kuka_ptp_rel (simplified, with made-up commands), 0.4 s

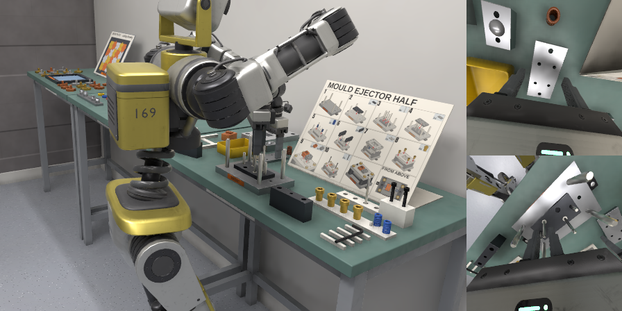R joints 116 -7 -111 106 -69 62 -60, 279 87 101, 0 0 -100, 30 96 0, 18. L joints 103 55 -122 109 -90 67 64, 414 257 29, 1 0 -100, 20 -98 0, 74. Torso joints 422. Base. Camera -265 -1011 488, 38 87 -32, 92 -38 4

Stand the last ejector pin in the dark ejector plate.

R: PTP_REL {A1 5.08, A2 4.69, A3 6.27, A4 -1.50, A5 7.06, A6 7.48, A7 -5.22}
L: PTP_REL {A1 -0.08, A2 -0.05, A3 -0.01, A4 -0.10, A5 0.00, A6 -0.05, A7 -0.04}
